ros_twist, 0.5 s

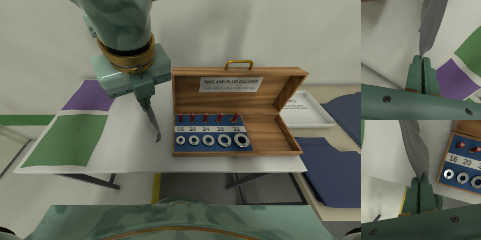R 357 88 269, 22 13 -97, 47 -88 -1, 2. L 557 195 270, -6 -2 -100, -48 88 1, 2. Base. Head 0 54. Camera 149 0 479, 58 0 -81, 0 -100 0

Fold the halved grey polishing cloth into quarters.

right_twist: {linear: {x: -0.003, y: -0.006, z: -0.003}, angular: {x: 0.00, y: 0.01, z: -0.14}}
right_gripper: {position: 0.000}
left_twist: {linear: {x: 0.020, y: -0.032, z: -0.002}, angular: {x: 0.00, y: -0.01, z: -0.15}}
left_gripper: {position: 0.000}
cmd_vel: {linear: {x: 0.000, y: 0.000}, angular: {z: 0.000}}
head: {pan: 0.00, tilt: 0.00}
